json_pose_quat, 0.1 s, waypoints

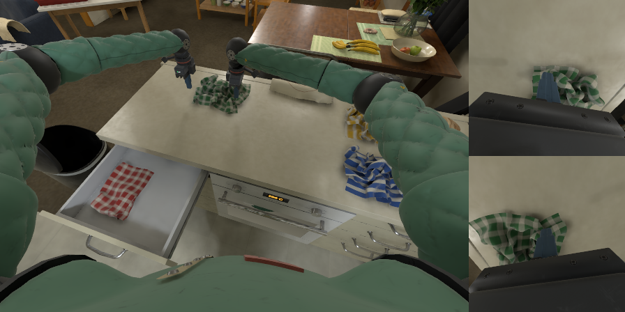R 891 -11 996, 1 0 -100, -98 20 -1, 0. L 965 225 996, 0 0 -100, 95 -30 0, 0. Base. Head 0 55. Camera 134 1 1580, 57 0 -82, 0 -100 0
{"right": {"position": [0.891, -0.011, 0.996], "rotation": [0.004, -0.633, 0.774, 0.000], "gripper": 0.000}, "left": {"position": [0.965, 0.225, 0.996], "rotation": [0.001, 0.808, 0.590, 0.000], "gripper": 0.000}, "base": [0.000, 0.000, 0.000], "head": [-0.002, 0.959]}

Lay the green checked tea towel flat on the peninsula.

{"right": {"position": [0.882, -0.010, 0.982], "rotation": [0.003, -0.630, 0.777, -0.001], "gripper": 0.002}, "left": {"position": [0.955, 0.222, 0.981], "rotation": [-0.002, 0.808, 0.589, 0.002]}, "base": [0.000, 0.000, -0.001], "head": [-0.004, 0.955]}
